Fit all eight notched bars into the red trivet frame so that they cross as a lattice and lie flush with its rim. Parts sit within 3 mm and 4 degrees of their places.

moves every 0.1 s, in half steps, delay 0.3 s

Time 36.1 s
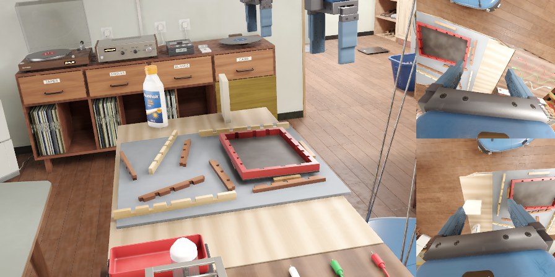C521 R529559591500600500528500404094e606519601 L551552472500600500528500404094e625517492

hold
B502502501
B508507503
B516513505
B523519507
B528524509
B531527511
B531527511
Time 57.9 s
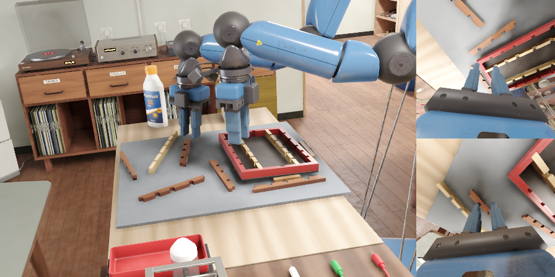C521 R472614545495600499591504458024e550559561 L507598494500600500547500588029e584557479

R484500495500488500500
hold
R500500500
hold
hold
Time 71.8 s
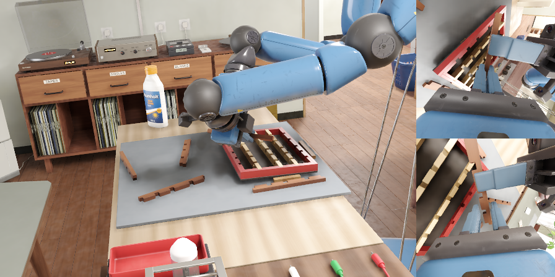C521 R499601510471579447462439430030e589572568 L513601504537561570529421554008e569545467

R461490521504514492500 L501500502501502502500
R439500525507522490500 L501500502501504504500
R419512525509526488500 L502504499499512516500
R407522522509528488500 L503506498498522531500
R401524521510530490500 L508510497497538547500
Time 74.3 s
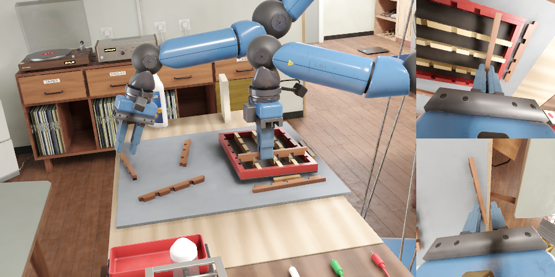C521 R437613525465593486413463467025e534545554 L522613500496600497518497402008e599565480

hold
L501504502
R500500500 L501510502502500499500
L501512502
L500512500
L500512500
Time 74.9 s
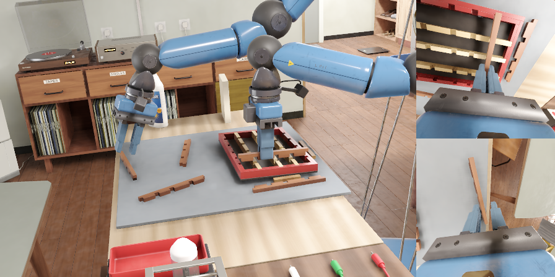C521 R437613525465593486413463467025e534545554 L522613501496600497517497401008e600565480

L500510500
L500506497
L501504494
L501506494
L500506500
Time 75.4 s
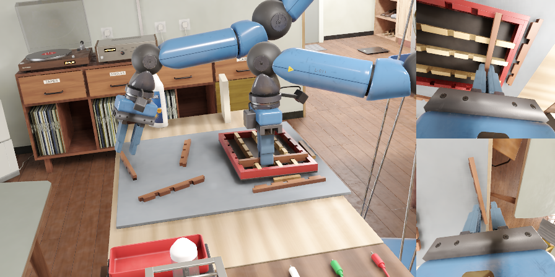C521 R437613525465593486413463467025e534545554 L522617501497600497517498401008e600565479

L500506500
L500506500
L500504500
hold
hold
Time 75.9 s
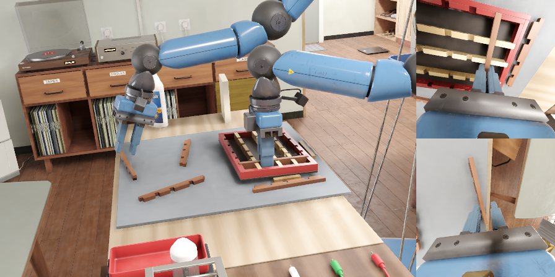C521 R437613525465593486413463467025e534545554 L522618500497600497517498401008e600565479

L501502502500500500519
hold
hold
hold
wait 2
R500502500 L500494500
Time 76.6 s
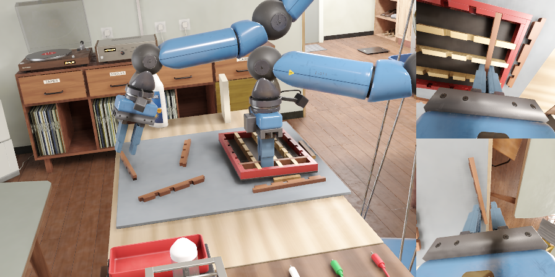C521 R437613525465593486413463467025e534545554 L522619500497600497517498401009e600565479

R500508500 L500488500
R501516502 L500476500
R501526502 L503464500
R498528501 L501466502
R498522501 L501478502
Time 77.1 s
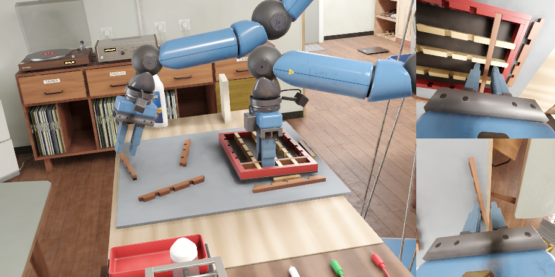C521 R437615525465593486413463467025e533545554 L522617500497600497517498401027e600565479

R500512500500500500474 L500488500
hold
hold
hold
hold
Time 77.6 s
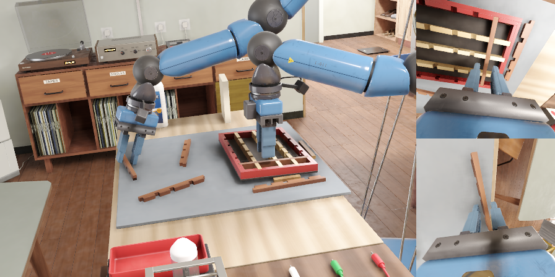C521 R437621526465593486413463467024e531542553 L522611501497600497517498401027e599565479

hold
R506496501502498499500
R515484504505494496500
R536466508508482491500
R565452514514468485500
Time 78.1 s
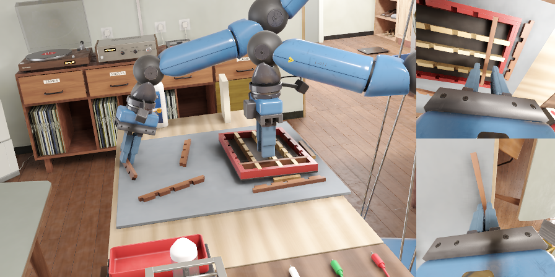C521 R437620526465593486413463467008e532543553 L522611501497600497517498401027e599565479

R591460519519458478500
R605478521521450475500
R611494522518446477500
R613500521515446479500
R611502522511444484500
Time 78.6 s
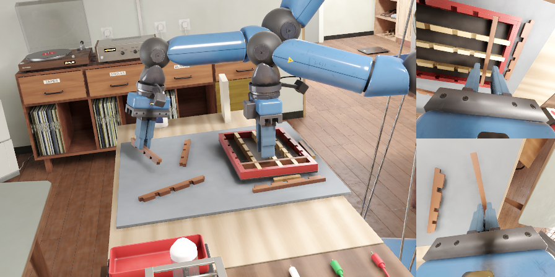C521 R451612529478597490420476445008e541552556 L522611501497600497517498401027e599565479

R610500521507444492500
R610500521503444498500
R608500522502444499500
R605504521503446500500
R601506519503446500500
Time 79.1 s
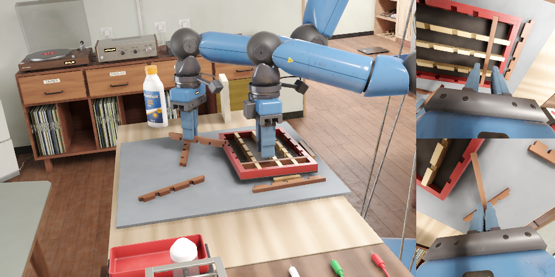C521 R481611535495600496457495410008e560564560 L522611501497600497517498401027e599565480

R588508517503452500500
R567506513503464500500
R543504508502478499500
R520504503
R506502501500498500500 L500500500
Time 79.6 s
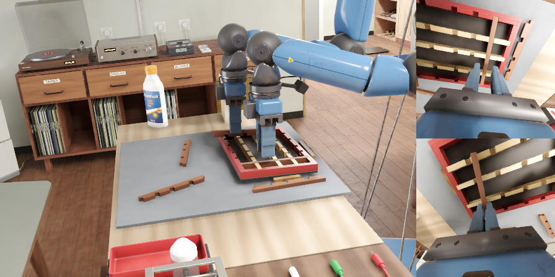C521 R510612541496600497509497400008e588572568 L522611501497600497517498401027e599565480

R500500500500498500500
hold
hold
hold
R502504503
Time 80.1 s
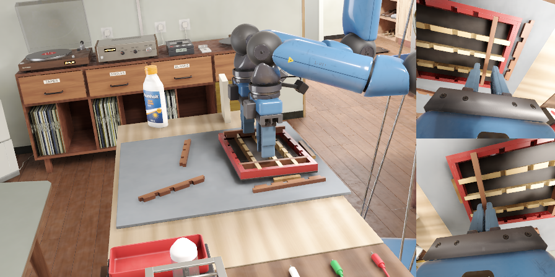C521 R514612542496600497517497401008e590572569 L522611501497600497517498401027e599565479

R501508504500502500500
R500510503
R500510500
R500512500
R500510500
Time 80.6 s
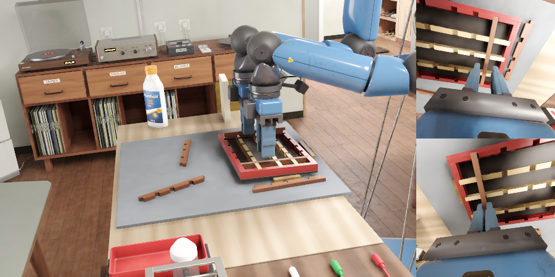C521 R514614543496600497516497401008e591572569 L522611501497600497517498401027e599565479

R500506497
R502504493
R501506494
R498506501
R498506501
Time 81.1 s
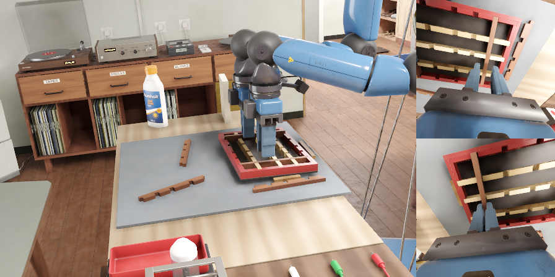C521 R515616542496600497516498401008e591572569 L522611501497600497517498401027e599565479

R500506500
R500504500
hold
hold
R500502500500500500519
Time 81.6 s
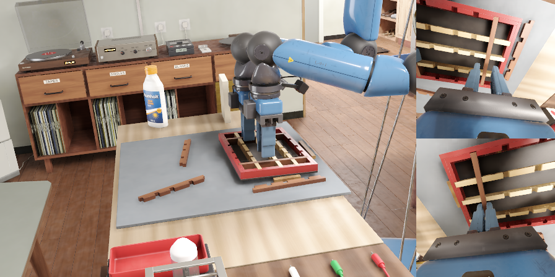C521 R515618542497600497516497401008e591572569 L522611501497600497517498401027e599565479

hold
hold
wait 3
R501490502 L499500496500500500495
R501474502 L496500485
R501466502 L492498466502498499500
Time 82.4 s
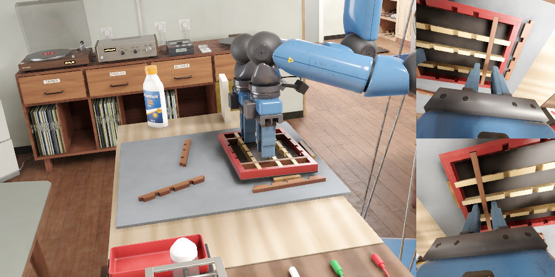C521 R514618542497600497516497401027e591572569 L522611501497600497517498401027e599565479

R500464500 L486498441502498496500
R502472499 L481500427502498496500
L481504427503498498500
R501498502 L485512444503498498500
L492524469
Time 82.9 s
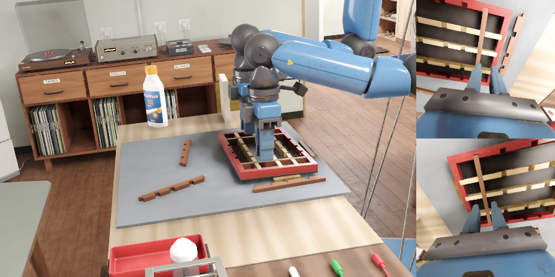C521 R515612542496600497516497401027e591572569 L520611493498600498517499402022e598565477

L496526488
L500518497
L503508500
hold
L500500500
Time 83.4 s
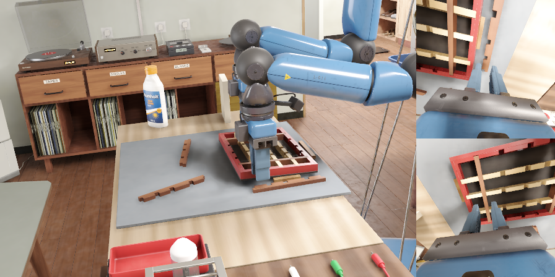C521 R515610542496600497516497401027e590572569 L517615480500600501519500402022e596564473

hold
hold
L500504500
L500512500
L501522502
L501528502
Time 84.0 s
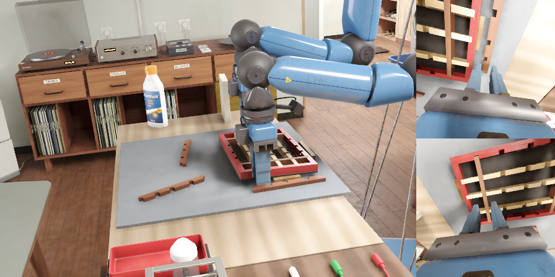C521 R515610542497600497516497401027e590572569 L517616480500600500519500402022e596564473

L500522500
L502512499500500500478
L500504500
hold
hold
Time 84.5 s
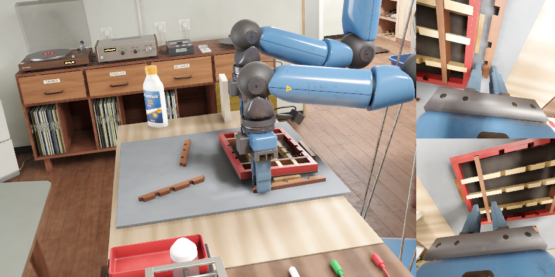C521 R515610542497600497516497401027e590572569 L517622480500600500519500402022e597564473

R499500498 L500498500
R494498492497496500500 L500488500
R487494480493488500500 L500472500
R472486459487476500500 L498446504501508504500
R456480438480466497500 L494428512504522509500
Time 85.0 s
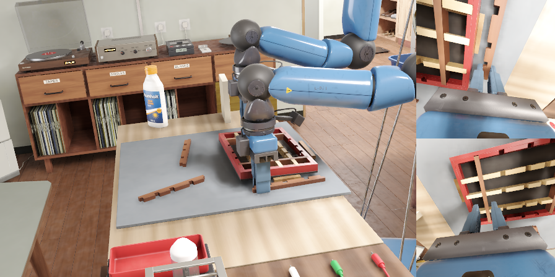C521 R515610542497600497516497401027e590572568 L517622480500600500519500402015e597564473

R448476424478456491500 L488430521508540517500
R445474416478450487500 L481444529507558527500
R443472413477450482500 L477468537505570534500
R445472416477450479500 L477488539503572538500
R450474423479454478500 L479496535499566538500
